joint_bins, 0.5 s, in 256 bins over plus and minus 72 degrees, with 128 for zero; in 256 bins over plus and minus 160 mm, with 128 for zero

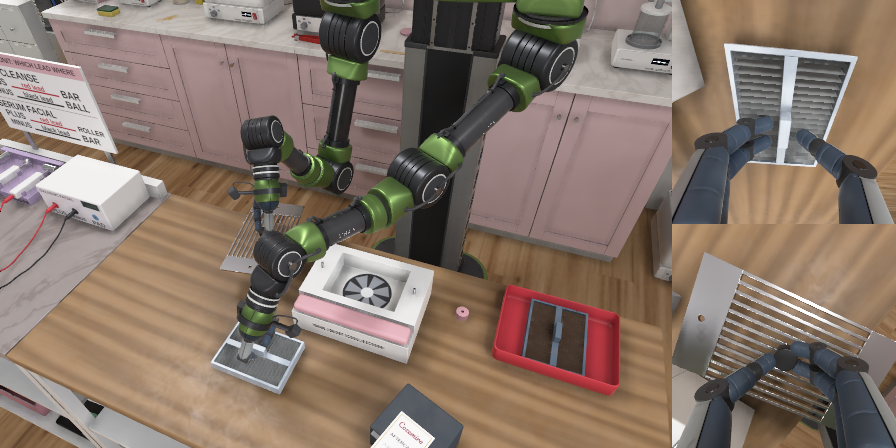R joints 13 12 133 27 -109 139, 497 -284 100, 12 -15 -98, -75 -66 0, 15, tips 0 -17 144, 12 16 146, -12 15 145. L joints -29 60 36 -13 -56 -143, 756 -161 46, 1 -21 -98, 100 1 0, 25, tips 0 22 145, 12 -20 147, -12 -21 147. Torso joints 482. Base. Camera 1162 241 887, -65 -32 -69, -40 91 -5

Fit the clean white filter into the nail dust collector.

128 128 128 128 128 128 0 128 128 128 128 128 128 128 128 128 128 129 126 128 129 128 42 128 126 128 128 129 128 128 130 128 128 128 128 128
